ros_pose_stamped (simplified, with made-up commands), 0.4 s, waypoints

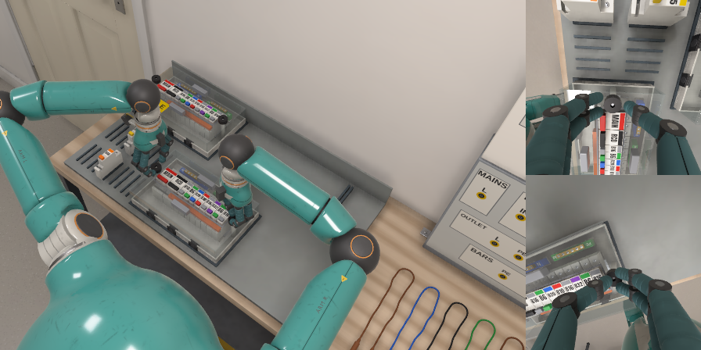R 400 93 112, 0 1 -100, -24 -97 0, 4, tips 0 -10 145, 12 10 147, -12 11 146. L 381 344 104, -1 0 -100, 100 6 -1, 28, tips 0 23 145, 12 -22 147, -12 -22 146. Base. Camera -75 -328 1126, 48 35 -80, 65 -76 6
right_pose: {position: {x: 0.4003, y: 0.0927, z: 0.1117}, orientation: {x: -0.992, y: 0.123, z: 0.001, w: 0.002}}
right_gripper: {position: 0.0035}
right_thumb: {thumb_x: 0.0000, thumb_y: -0.0101, thumb_z: 0.1449}
right_index: {index_x: 0.0115, index_y: 0.0105, index_z: 0.1471}
right_middle: {middle_x: -0.0115, middle_y: 0.0105, middle_z: 0.1462}
left_pose: {position: {x: 0.3810, y: 0.3440, z: 0.1042}, orientation: {x: -0.684, y: -0.729, z: 0.004, w: 0.003}}
left_gripper: {position: 0.0279}
left_thumb: {thumb_x: 0.0000, thumb_y: 0.0232, thumb_z: 0.1455}
left_index: {index_x: 0.0115, index_y: -0.0220, index_z: 0.1467}
left_middle: {middle_x: -0.0115, middle_y: -0.0216, middle_z: 0.1465}
base: {forward: 0.0000, left: 0.0000, turn_left: 0.000}

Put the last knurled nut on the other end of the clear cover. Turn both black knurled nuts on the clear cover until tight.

right_pose: {position: {x: 0.3993, y: 0.0923, z: 0.1026}, orientation: {x: -0.871, y: 0.491, z: 0.000, w: 0.000}}
right_gripper: {position: 0.0048}
right_thumb: {thumb_x: 0.0000, thumb_y: -0.0120, thumb_z: 0.1458}
right_index: {index_x: 0.0115, index_y: 0.0108, index_z: 0.1474}
right_middle: {middle_x: -0.0115, middle_y: 0.0104, middle_z: 0.1472}
left_pose: {position: {x: 0.3816, y: 0.3440, z: 0.1020}, orientation: {x: -0.683, y: -0.730, z: 0.003, w: 0.002}}
left_gripper: {position: 0.0277}
left_thumb: {thumb_x: 0.0000, thumb_y: 0.0228, thumb_z: 0.1454}
left_index: {index_x: 0.0115, index_y: -0.0217, index_z: 0.1468}
left_middle: {middle_x: -0.0115, middle_y: -0.0217, middle_z: 0.1464}
